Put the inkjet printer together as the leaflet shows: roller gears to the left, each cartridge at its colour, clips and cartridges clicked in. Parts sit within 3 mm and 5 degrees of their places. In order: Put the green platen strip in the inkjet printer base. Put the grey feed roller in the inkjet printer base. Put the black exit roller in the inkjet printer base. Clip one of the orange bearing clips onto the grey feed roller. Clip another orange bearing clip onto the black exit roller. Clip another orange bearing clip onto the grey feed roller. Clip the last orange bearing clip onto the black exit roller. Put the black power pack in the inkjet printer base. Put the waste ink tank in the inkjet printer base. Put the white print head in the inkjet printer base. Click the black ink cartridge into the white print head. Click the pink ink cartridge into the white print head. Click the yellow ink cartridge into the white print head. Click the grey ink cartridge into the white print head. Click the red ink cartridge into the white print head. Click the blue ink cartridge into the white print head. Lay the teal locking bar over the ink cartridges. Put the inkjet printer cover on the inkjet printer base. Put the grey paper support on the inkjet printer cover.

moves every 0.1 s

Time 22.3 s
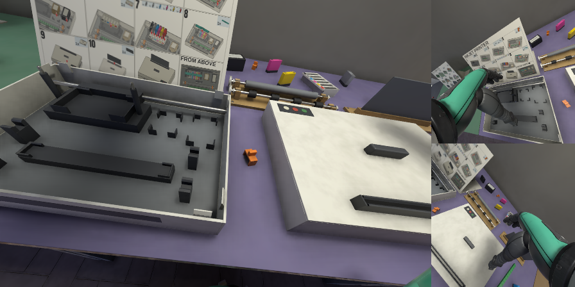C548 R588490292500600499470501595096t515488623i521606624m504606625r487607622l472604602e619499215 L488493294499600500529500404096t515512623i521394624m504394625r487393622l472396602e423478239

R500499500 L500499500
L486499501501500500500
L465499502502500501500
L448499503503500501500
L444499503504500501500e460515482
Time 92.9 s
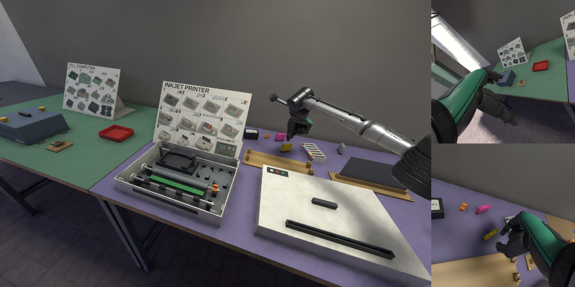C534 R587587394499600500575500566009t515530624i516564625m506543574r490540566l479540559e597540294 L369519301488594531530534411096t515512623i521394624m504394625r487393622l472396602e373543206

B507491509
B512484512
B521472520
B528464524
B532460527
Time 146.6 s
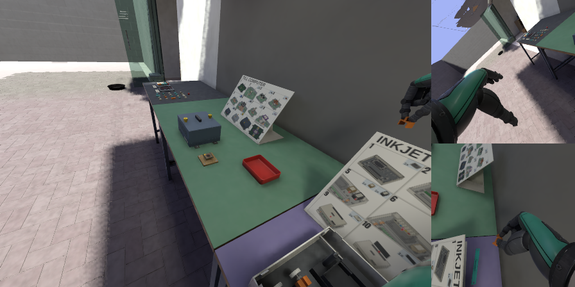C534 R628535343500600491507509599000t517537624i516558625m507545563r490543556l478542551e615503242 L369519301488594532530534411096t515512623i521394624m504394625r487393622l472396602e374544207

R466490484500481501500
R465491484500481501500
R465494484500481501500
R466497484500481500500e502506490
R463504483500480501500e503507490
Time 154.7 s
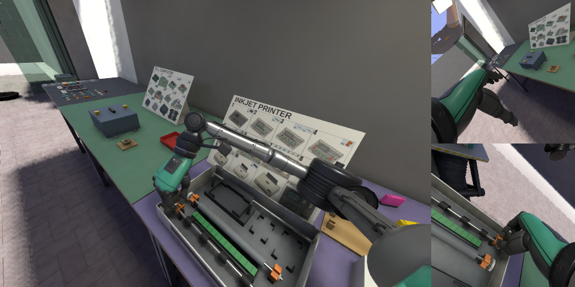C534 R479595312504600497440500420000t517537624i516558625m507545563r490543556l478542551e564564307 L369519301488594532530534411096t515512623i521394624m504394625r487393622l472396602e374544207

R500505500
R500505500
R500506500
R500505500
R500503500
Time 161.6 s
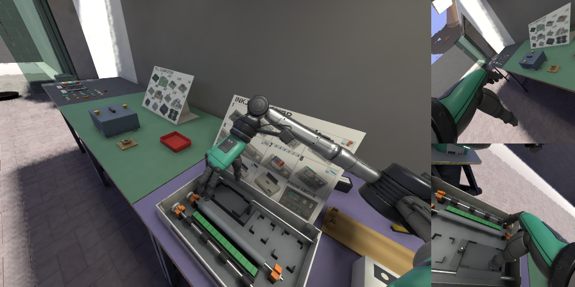C534 R508584319501600494419498441096t515490624i524602625m507604625r490541566l478539559e593557297 L369519301488594532530534411096t515512623i521394624m504394625r487393622l472396602e374543207

R536461497500511501500t500506501i500498500m500499500l501500500
R547472497500511501500t500501500i500499500m500499500
R553482496499511501500i500501500
R556489496499510500500i500501500
R557494496499510500500
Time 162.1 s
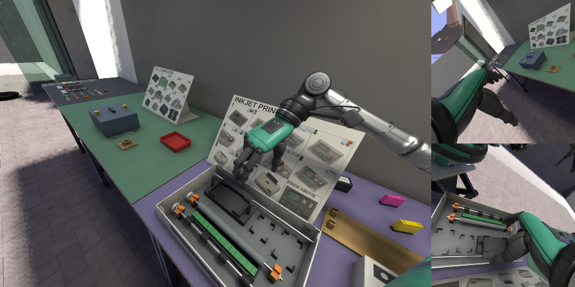C534 R532568317498600495409496459092t515494624i524601625m506601625r490541566l479539559e612546280 L369519301488594532530534411096t515512623i521394624m504394625r487393622l472396602e374543207

R558498496499510500500
R558499496500511501500e522456444
R557499496500511501500e514462447
R557499496500511501500
R557500496499510500500
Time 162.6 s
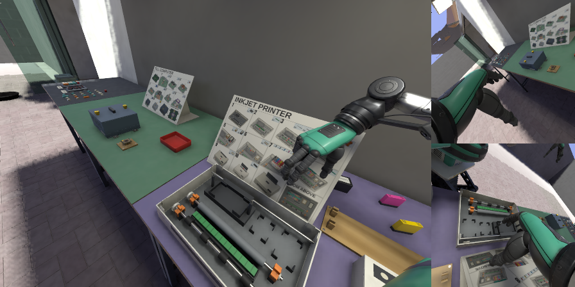C534 R561568315495600496403494478092t515494624i524600625m506601625r490541566l479539559e623526253 L369519301488594532530534411096t515512623i521394624m504394625r487393622l472396602e374544207

R557499496500510500500
R557499496500510500500
R557499496500510500500
R557499497499510500500
R557499499499511500500
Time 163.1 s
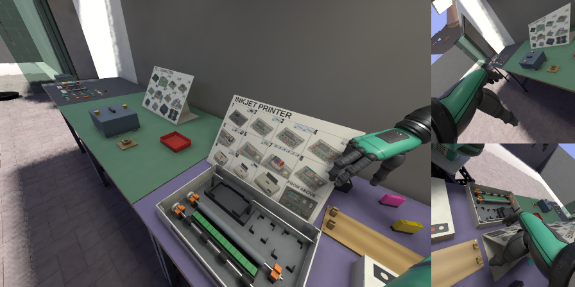C534 R591567314493600497400492496092t515493624i524600625m506601625r490541566l479539559e622519238 L369519301488594532530534411096t515512623i521394624m504394625r487393622l472396602e374543208

R556499504500511500500
R554500511500510500500
R549500521500510500500
R540500534500510500500
R527501545500511500500
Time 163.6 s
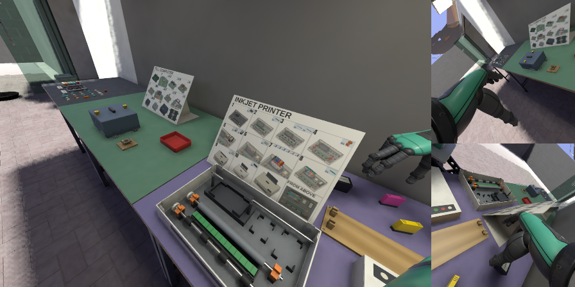C534 R617567322490600499402491515092t515493624i524600625m506601625r490541566l479539559e623522244 L369519301488594532530534411096t515512623i521394624m504394625r487393622l472396602e374543208

R513505553500511500500
R503512553500510500500
R498525548501510500500
R497537538501511500500
R498547526501511500500
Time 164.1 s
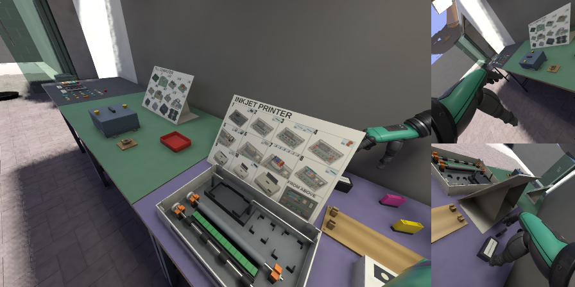C534 R621577345489599501406489534092t515493624i524600625m506601625r490541566l479539559e621534263 L369519301488594532530534411096t515512623i521394624m504394625r487393622l472396602e374543207

R498547515501509500500
R499539506501506499500
R498525502501504499500
R499511501
hold
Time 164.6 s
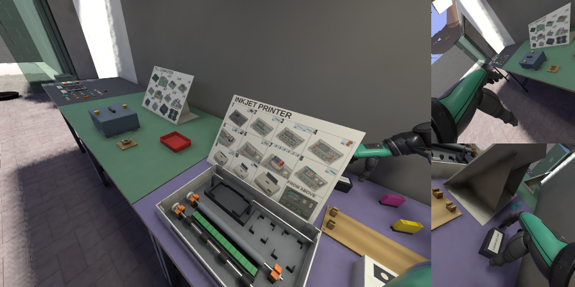C534 R621594349490599503410489543092t515493624i524600625m506601625r490541566l479539559e621536264 L369519301488594532530534411096t515512623i521394624m504394625r487393622l472396602e374543207

hold
hold
hold
R499512500
R498523500499499500500
R498521500
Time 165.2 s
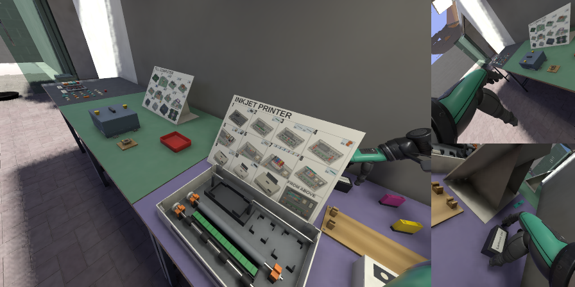C534 R620600349490599502410490542092t515493624i524600625m506601625r490541566l479539559e620537265 L369519301488594532530534411096t515512623i521394624m504394625r487393622l472396602e374543208

R499511501
R500503500
hold
hold
R500499500t500504500i500498500m500497500
Rt500506500i500495500m500495500
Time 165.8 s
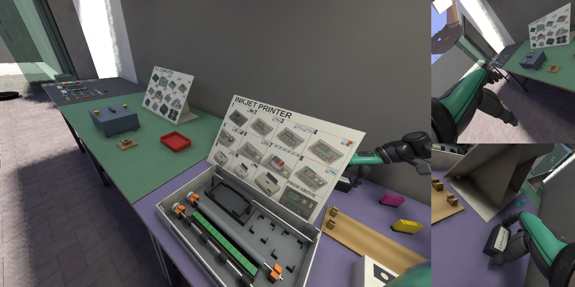C534 R620602349490599502410490542091t515494624i524600626m506600625r490541566l479539559e620538266 L369519301488594532530534411096t515512623i521394624m504394625r487393622l472396602e374543207

hold
Rt499505500i500496500m500495500
Rt499505500i500496500m500495500
Rt500506500i500496500m500495500
Rt500501500i500496500m500495500
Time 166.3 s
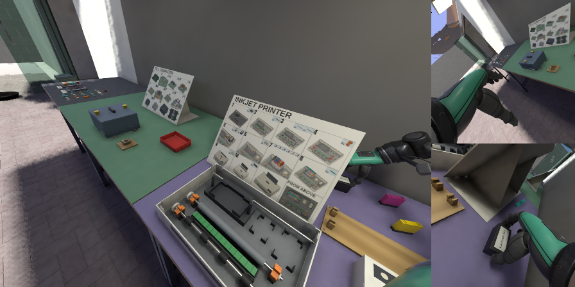C534 R620602349490599502410490542074t515502624i524592626m506592625r490541566l479539559e620538266 L369519301488594532530534411096t515512623i521394624m504394625r487393622l472396602e374543207

Ri500496500m500495500
Rt500507500i500498500m500497500
Rt501522499i500493500m500492499r500500497l500500498
Rt502536496i499487500m500487498
Rt502538495i499483500m500483498r500500497l501500497
Rt502538494i499481499m499481497r500500497
Rm499480497r500500497l501501498
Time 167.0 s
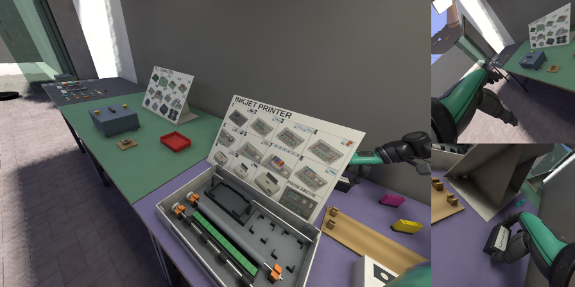C534 R620602349490599502410490542070t515505624i524590625m507591625r490540563l479539557e620538266 L369519301488594532530534411096t515512623i521394624m504394625r487393622l472396602e374543207

Rr500500497l500500498
R500499500r500500497l500500498
hold
R500496500m500481497r500501497l500501498
R500477500
R500456500
